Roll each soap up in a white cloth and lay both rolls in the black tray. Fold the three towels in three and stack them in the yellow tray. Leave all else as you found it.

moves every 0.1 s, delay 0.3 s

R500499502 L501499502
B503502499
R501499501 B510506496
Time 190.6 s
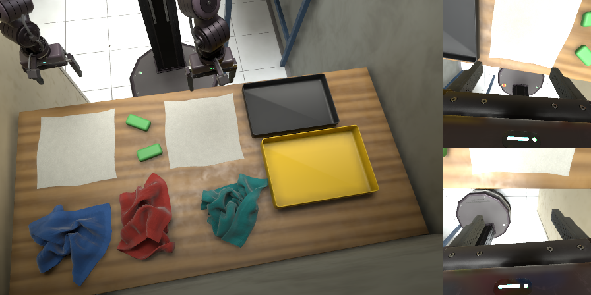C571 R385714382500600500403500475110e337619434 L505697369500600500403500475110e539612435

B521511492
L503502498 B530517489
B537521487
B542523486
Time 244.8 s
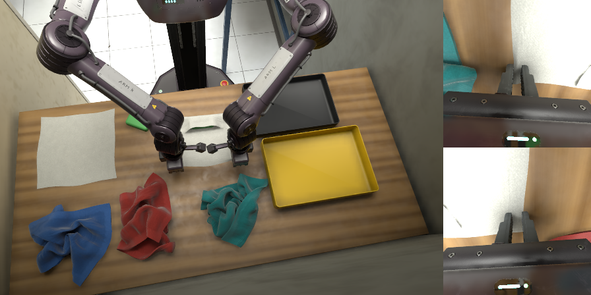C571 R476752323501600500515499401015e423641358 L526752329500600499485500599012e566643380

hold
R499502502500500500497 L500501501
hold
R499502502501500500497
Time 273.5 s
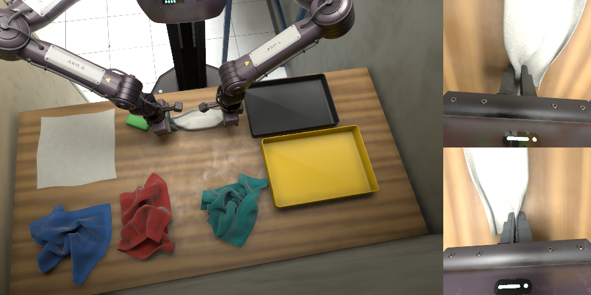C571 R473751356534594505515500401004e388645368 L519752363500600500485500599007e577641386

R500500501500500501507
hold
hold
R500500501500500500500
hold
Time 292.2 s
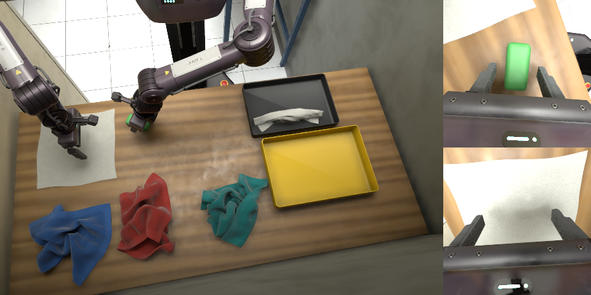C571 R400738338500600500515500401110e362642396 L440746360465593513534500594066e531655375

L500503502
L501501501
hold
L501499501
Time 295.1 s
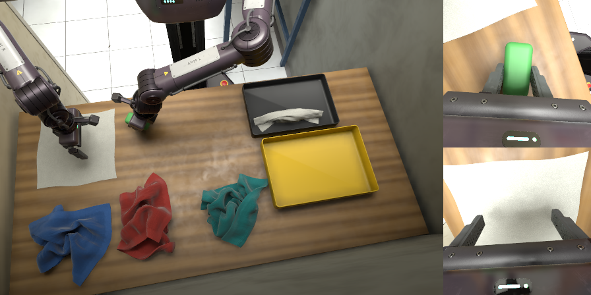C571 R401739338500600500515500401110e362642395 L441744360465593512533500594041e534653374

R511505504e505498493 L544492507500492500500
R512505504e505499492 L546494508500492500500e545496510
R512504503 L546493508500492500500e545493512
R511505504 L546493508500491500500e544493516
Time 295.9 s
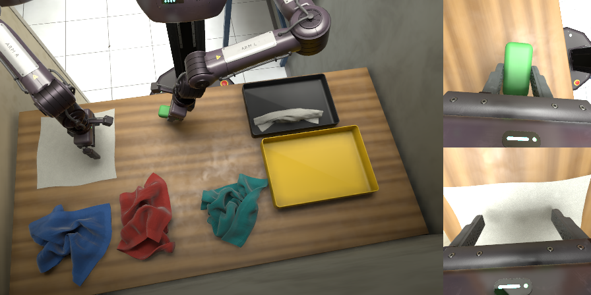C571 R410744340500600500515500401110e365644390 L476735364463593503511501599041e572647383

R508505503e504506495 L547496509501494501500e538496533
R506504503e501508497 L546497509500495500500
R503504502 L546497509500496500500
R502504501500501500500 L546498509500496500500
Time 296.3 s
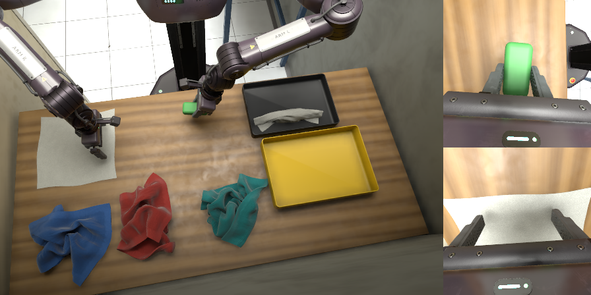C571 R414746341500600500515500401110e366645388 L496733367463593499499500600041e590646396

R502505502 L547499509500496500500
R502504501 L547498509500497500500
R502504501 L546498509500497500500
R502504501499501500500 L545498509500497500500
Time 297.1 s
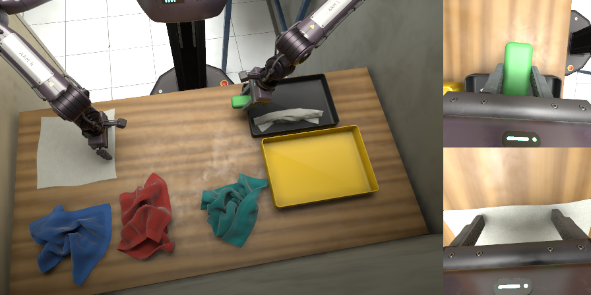C571 R416750341500600500514500401110e367647386 L535731373462592495488500599041e610648429

L507499501
hold
hold
hold
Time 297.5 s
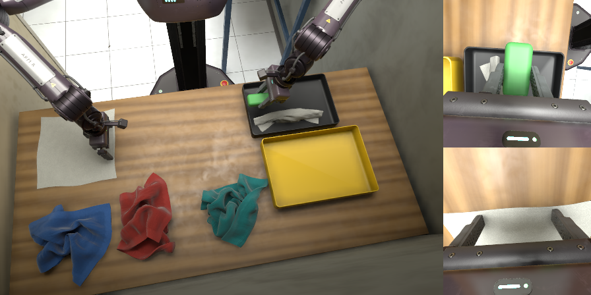C571 R417752342500600499513499401110e368648386 L547731375463593494485500599041e612649439

hold
hold
R499500501 L499499501
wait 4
R500500501
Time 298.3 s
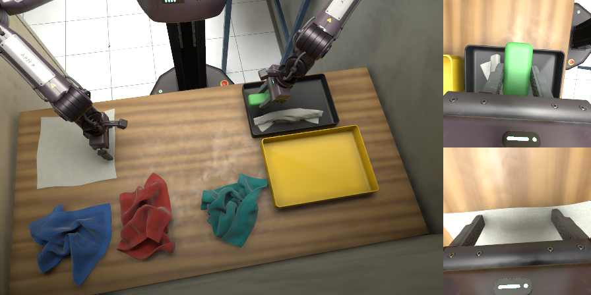C571 R416752342500600499513499401110e368648386 L547731374463593494486500599041e612649439

hold
R500501501
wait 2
R501501501
R503501502
R507501503
R511501504
R515501505
R518501506
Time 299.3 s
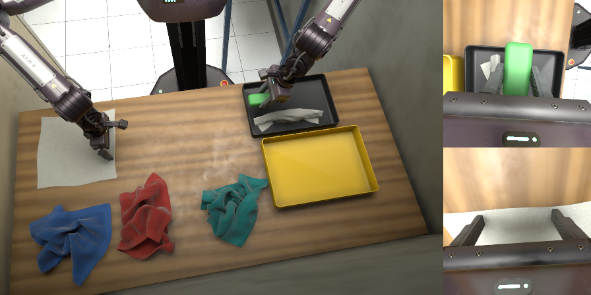C571 R417752342500600500513500401110e368648385 L547731374463593494486500599041e612649439

R519501506500500500500
R519501506
R520501506
R519501507
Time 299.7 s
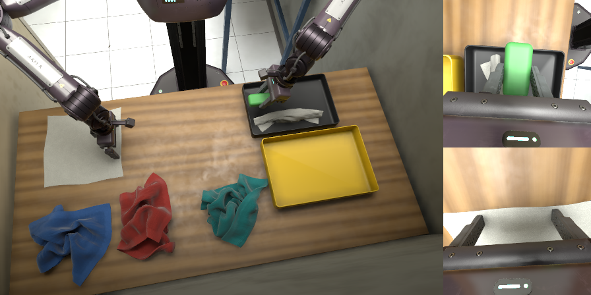C571 R424752343500600500513500401110e372648381 L547731374463593494486500599041e612649439

R519501507
R520501507
R520501506
R519501506
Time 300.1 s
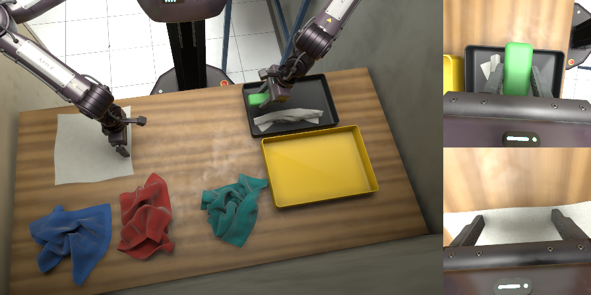C571 R431752345500600500513500401110e375648378 L547731374463593494486500599041e612649439

R519501506
R519501506
R520501506
R520501506
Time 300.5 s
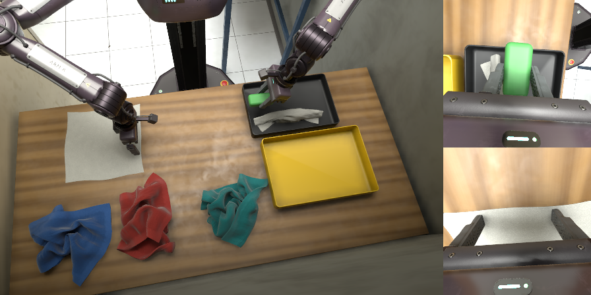C571 R441752347500600500513500401110e381649373 L547731374463593494486500599041e612649439

R519501506
R519501505
R519501505
R520501505
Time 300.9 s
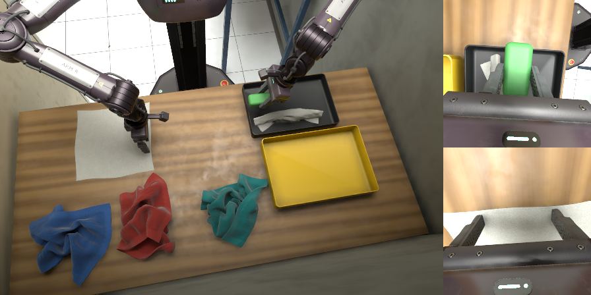C571 R449752349500600500513500401110e387650369 L547731374463593494486500599041e612649439

R519501505
R516501505
R512501504
R508501503
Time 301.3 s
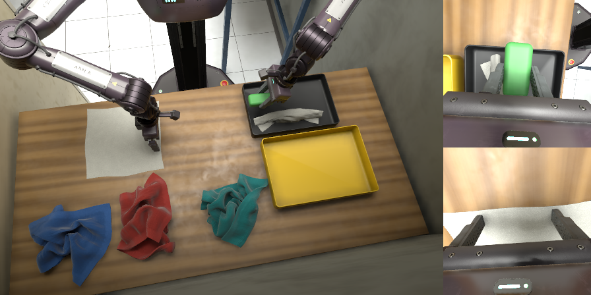C571 R457752350500600500513500401110e392651366 L547731374463593494486500599041e612649439

R504501502
hold
hold
hold
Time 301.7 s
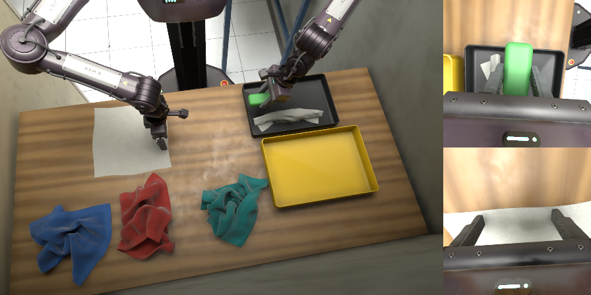C571 R463752351500600500513500401110e397652363 L547731374463593494486500599041e612649439

R501501502
R504501502
R508501503
R513501504
R518501506
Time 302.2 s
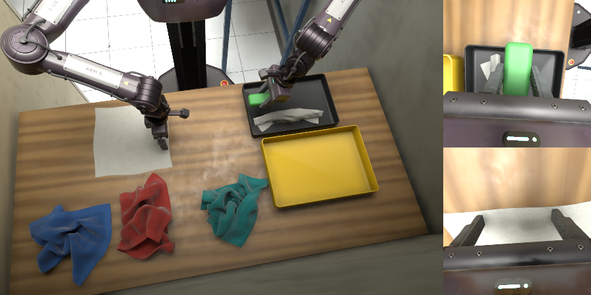C571 R463752352500600500513500401110e398652363 L547731374463593494486500599041e612649439

R522501507
R524501507
R524501507
R524501507
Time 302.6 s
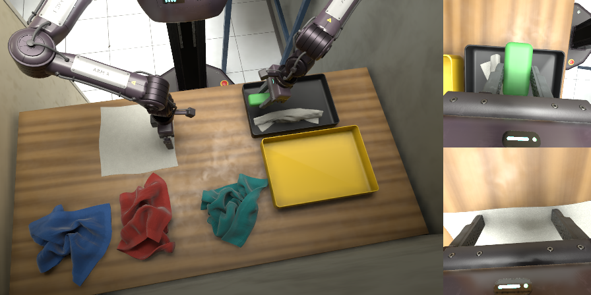C571 R470752353500600500513500401110e404653361 L547731374463593494485500599041e612649439

R523501506
R524501506
R524501506
R524501505
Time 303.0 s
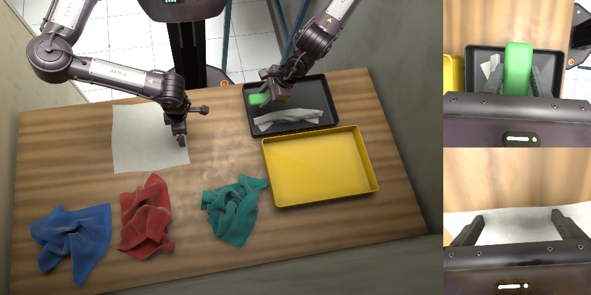C571 R481752355500600500513500401110e414655358 L547731374463593494486500599041e612649439

R524501504
R524501504
R524501504
R524501503
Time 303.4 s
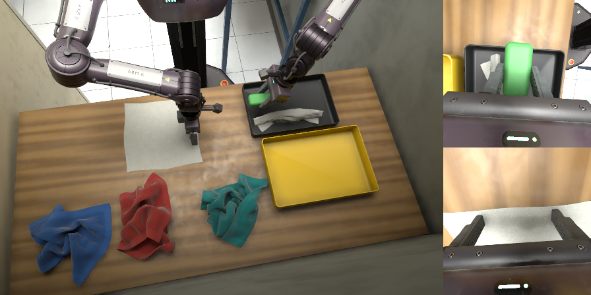C571 R490752357500600500513500401110e422656358 L547731374463593494486500599041e612649439

R524501503
R525501504
R525501504
R523501504
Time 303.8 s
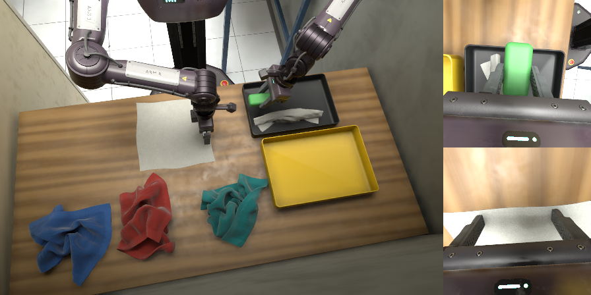C571 R501752357500600500513500401110e432658358 L547731374463593494486500599041e612649439

R520501503
R515501503
R510501502
R505501502
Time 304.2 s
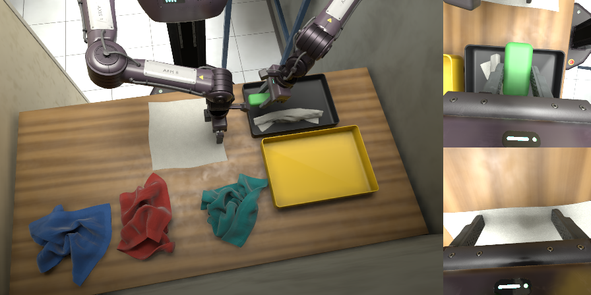C571 R513752358500600500513500401110e444659360 L547731374463593494486500599041e612649439

hold
hold
R499498501
R499496502e503493500
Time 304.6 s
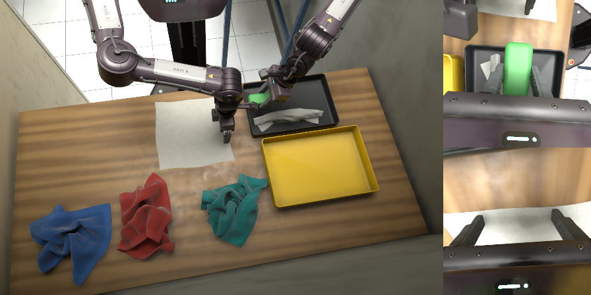C571 R517752358500600500513500401110e447659361 L547731374463593494486500599041e612649439

R497493502e502489499
R494489503e498487498
R485487504e490481496
R475486506e483473496 Le501498498
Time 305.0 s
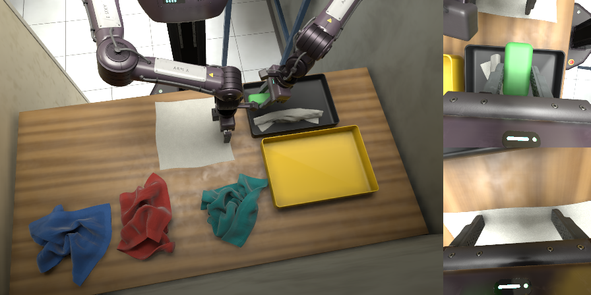C571 R516751359500600500514500401110e447656360 L547731374463593494486500599041e612649439

R466487509e474473495
R459489510e466483495
R456490511e461492496
R456492512e462492499
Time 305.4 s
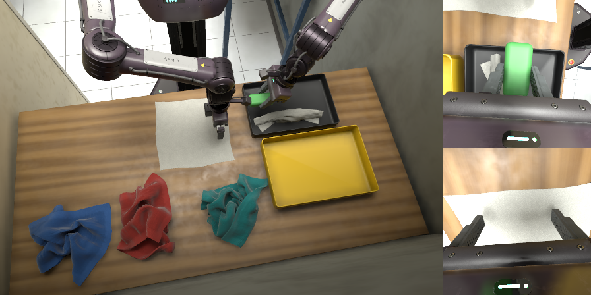C571 R509746361500600500514500401110e442649359 L547731374463593494486500599041e612649439

R456495513e461493501
R456497514
R457501515
R458505516500499500500
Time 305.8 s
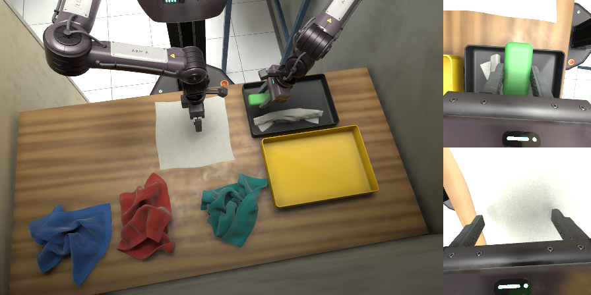C571 R490742366500600500513500401110e425642358 L547731374463593494486500599041e612649439

R461505515
R467504513
R477503509
R486502506
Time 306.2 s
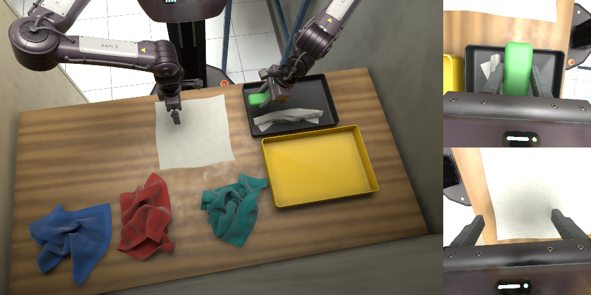C571 R469743373501600499514499401110e403643361 L547731374463593494485500599041e612649439

R493501503500499501500
hold
hold
hold
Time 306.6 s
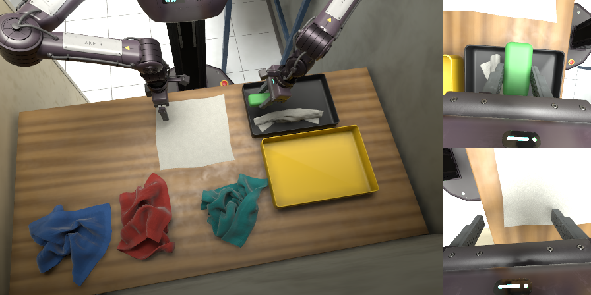C571 R462744376500600500515500401110e397643364 L547731374463593494485500599041e612649439

hold
R498500501
R498500500
hold
hold
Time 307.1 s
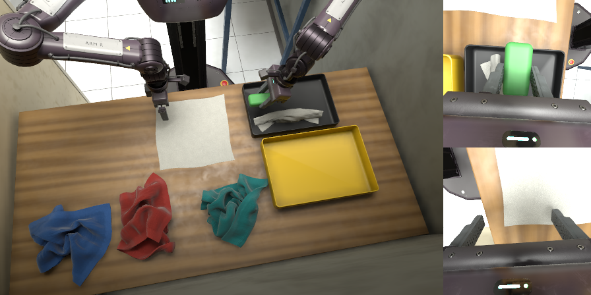C571 R462744376500600500515500401110e397643364 L547731374463593494486500599041e612649439

hold
R499500501500500500460 L494500499
R499500501500500500460 L489500498
R498500501500500500460 L481501496
L473502493
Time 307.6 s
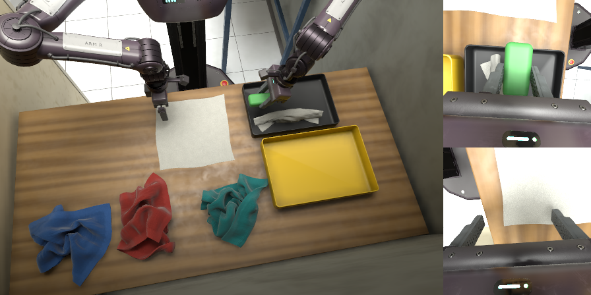C571 R462744376500600500515500401110e397643364 L547731374463593494485500599041e612649438

R498500501500500500460 L466503491
R499501501500500499460 L462504489e488497461
R499501501500500499460 L461504490e485496460
R498500501500500500460 L461503490
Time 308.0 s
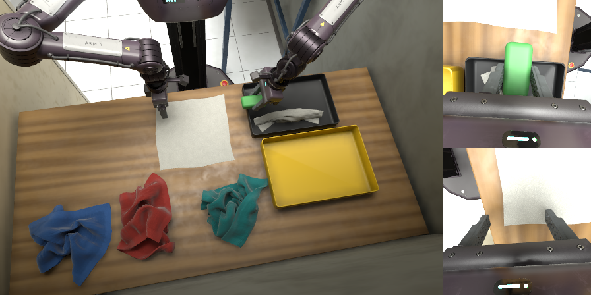C571 R462744376500600500515500401083e397643364 L539732372463593494486500599041e611649432

R498500502500500500460 L461504490
R499500502500500500467 L462504489
R499501501 L464505490
L466507491
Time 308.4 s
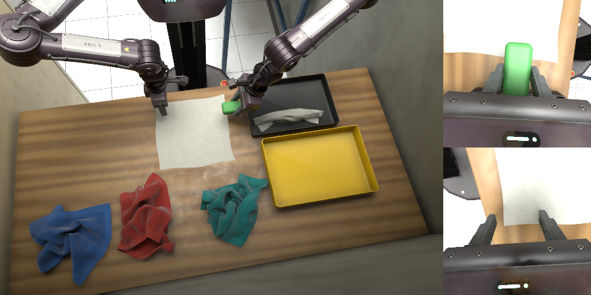C571 R462745376500600500515500401054e396644364 L520735367463593494486500599041e602648411

R499500501 L469509492
R499500501 L472510493e478505475
R499501502 L474512493
L476513494
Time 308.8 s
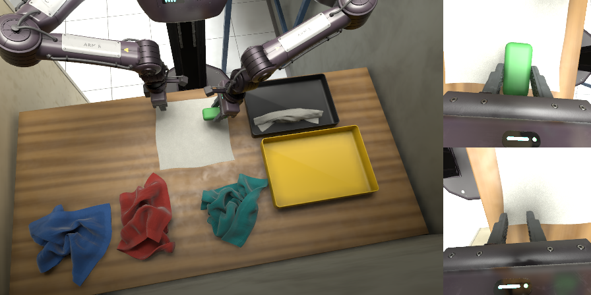C571 R461745376500600500515500401029e396644364 L504738362463593494486500599041e592651397

R499501501 L479513495
R499501501 L483511496
L489510498
R500500501e503496499 L494508499
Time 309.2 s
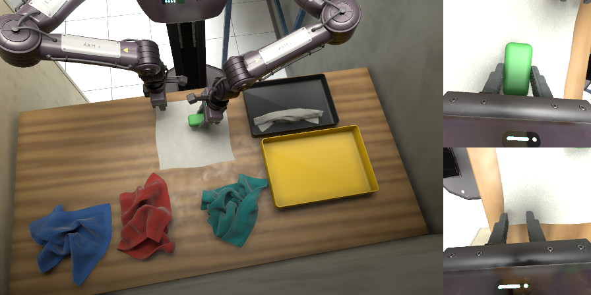C571 R461746377500600500515500401029e396644364 L493744360463593494486500599041e583655389

R500500501e501497500 L498506501
R500500501 L500503501
hold
R500499501 L500498500
